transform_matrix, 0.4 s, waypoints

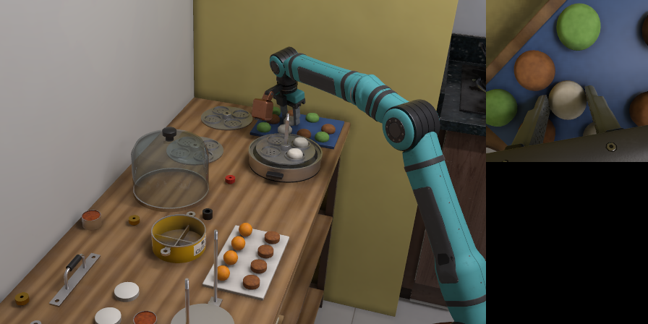R 564 -756 31, -15 -15 -98, -71 71 0, 46. Camera 660 1252 1019, 3 -86 -50, -100 -5 3
matrix: -0.692 -0.707 -0.149 0.564 -0.691 0.708 -0.149 -0.756 0.211 -0.001 -0.977 0.031; gripper: 0.046

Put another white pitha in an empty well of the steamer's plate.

matrix: -0.721 -0.675 -0.157 0.566 -0.660 0.738 -0.141 -0.748 0.211 0.002 -0.977 0.056; gripper: 0.041
